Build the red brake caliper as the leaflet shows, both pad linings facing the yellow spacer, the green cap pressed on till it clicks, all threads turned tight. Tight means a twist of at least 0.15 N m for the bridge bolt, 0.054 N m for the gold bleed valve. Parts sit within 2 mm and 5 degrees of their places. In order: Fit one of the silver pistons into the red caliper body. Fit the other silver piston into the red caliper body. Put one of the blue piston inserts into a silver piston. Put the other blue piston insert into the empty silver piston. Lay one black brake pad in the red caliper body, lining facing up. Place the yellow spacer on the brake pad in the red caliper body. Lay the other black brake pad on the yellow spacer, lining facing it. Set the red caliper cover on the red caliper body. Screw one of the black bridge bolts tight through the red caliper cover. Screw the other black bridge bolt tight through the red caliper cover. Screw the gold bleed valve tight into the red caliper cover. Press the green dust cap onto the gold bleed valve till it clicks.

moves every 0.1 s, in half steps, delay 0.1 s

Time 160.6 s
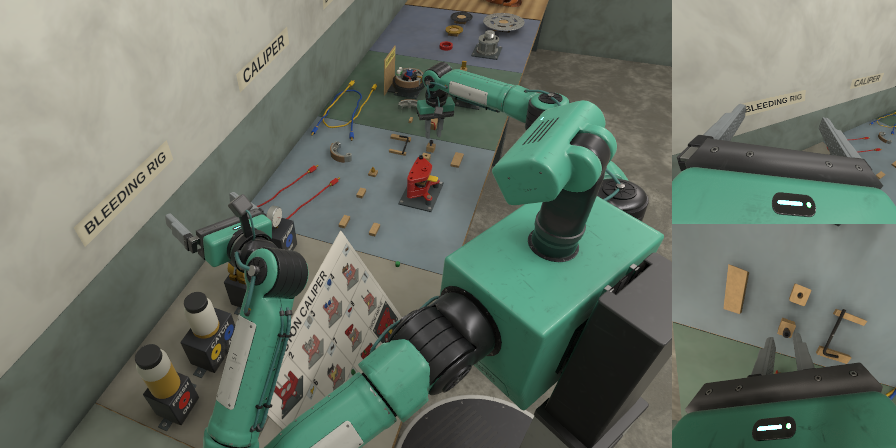C546 R563761610501600500401501489026e624697539 L431648413433506574574522564110e444712312

hold
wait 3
R497510497
R493522495500500503500
R496524495
R500516497
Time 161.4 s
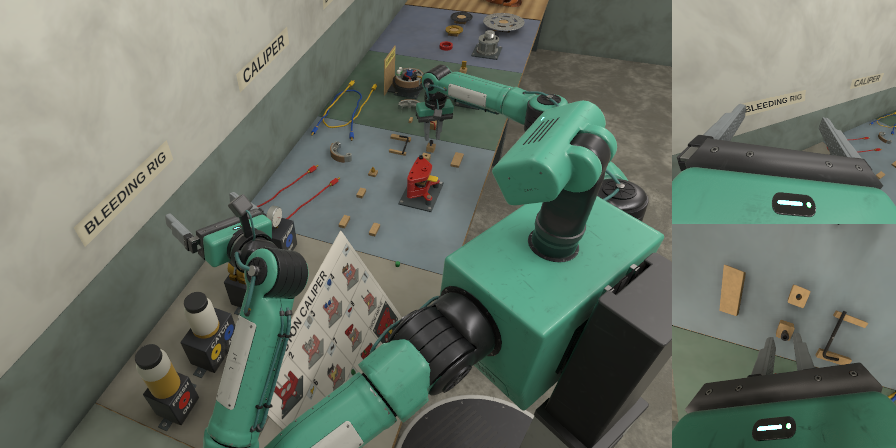C546 R562764609500600500401500489026e623699539 L431649413433506574574522564110e444712312

R503510497
hold
R502500499
R502498499500500500473
hold
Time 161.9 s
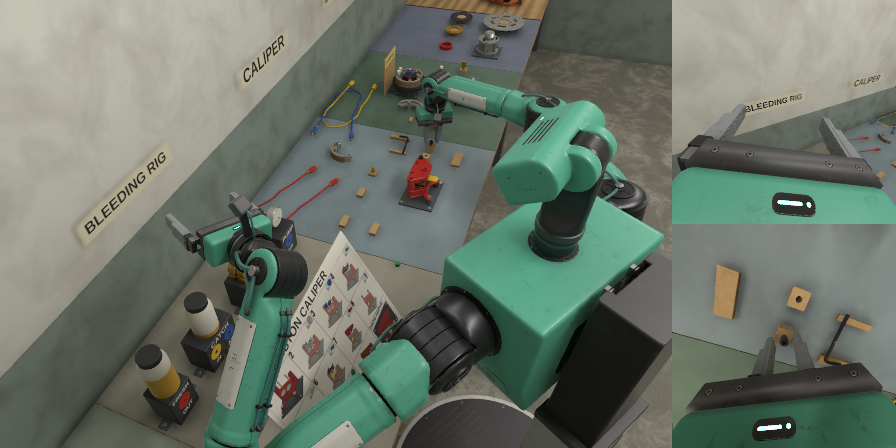C546 R562766609500600500401500489026e623699539 L431648413433506574574522564110e444712312

hold
hold
R502498499
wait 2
R502482499
R503464497
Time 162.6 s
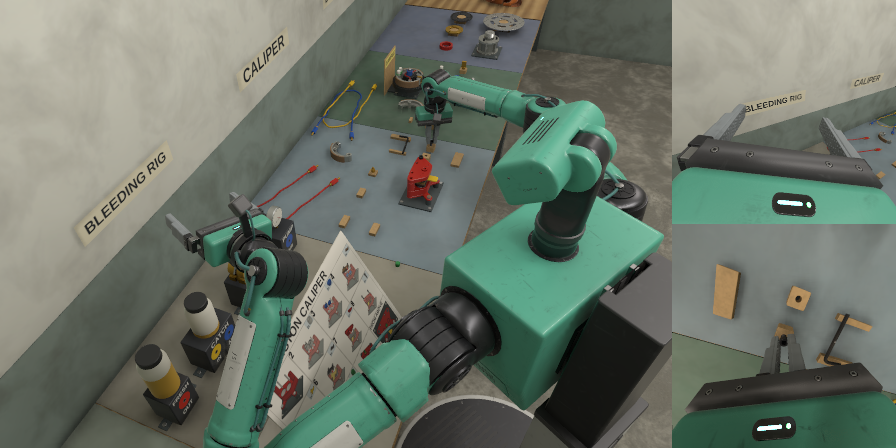C546 R562765609500600500401500489011e623699539 L431649413433506574574522564110e444712312

R501440494
R499426486500498500500
R488416463500486500500
R479420435500472500500
R470432414500462500500
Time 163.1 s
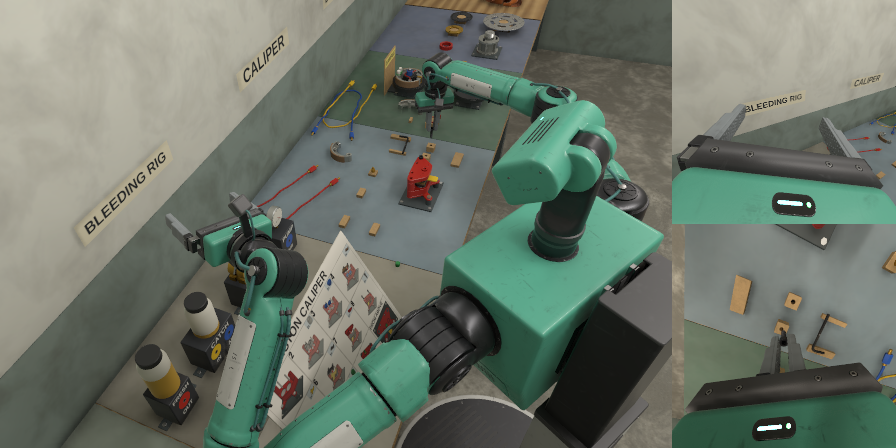C546 R559747602500600500402500479011e629691540 L431648413433506574574522564110e444712312

R466444404500456500500
R464454398500452500500
R463462394497452500500e512480498
R462470392497454500500
R461478390497454500500
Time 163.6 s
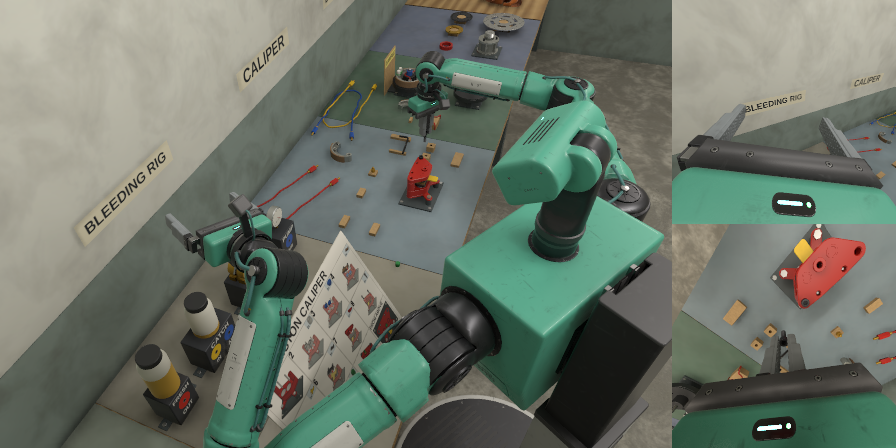C546 R549735575500600500419500441011e636685539 L431648413433506574574522564110e444711312

R461488390500454500500
R459494392500454500500
R465500402498456501500
R471506416498460501500
R479516442498476501500
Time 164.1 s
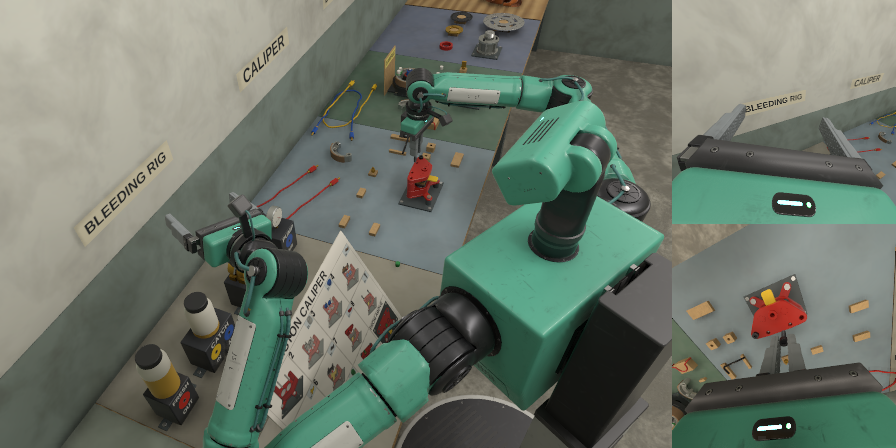C546 R539734549500600501449500414011e633686539 L430649413433506574574522564110e444711312

R490524465
R497522484
R501514494500500500500
R502508499
hold
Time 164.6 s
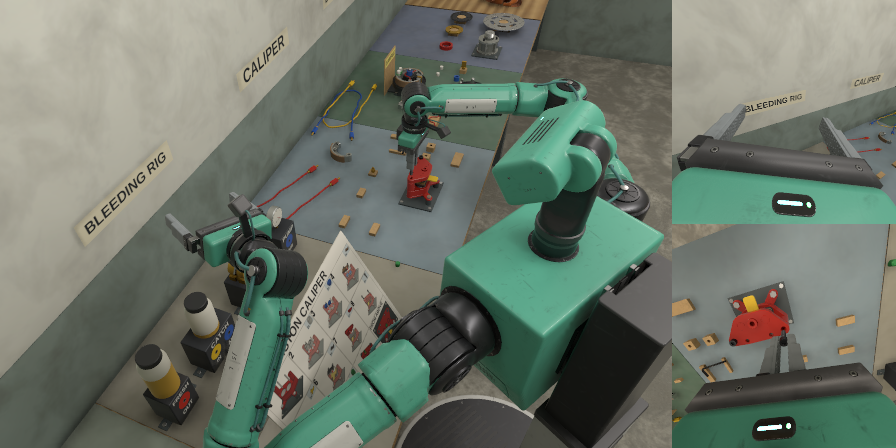C546 R537739545500600500452500412011e631688539 L431649413433506574574522564110e444711312

R503502500
hold
hold
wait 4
R502500499
R503504497496500501500
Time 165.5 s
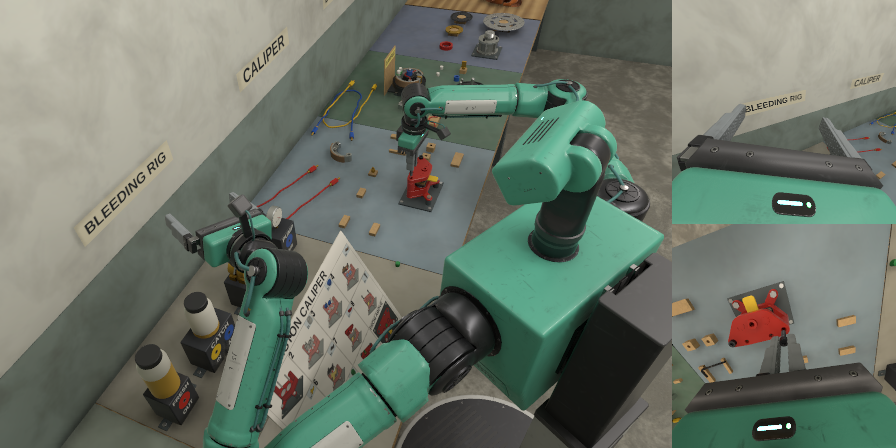C546 R537740545500600500452500412011e631688539 L431649413433506574574522564110e444712312

R504506499
R503508500497500500500
R503510500
R502510499
R503508500
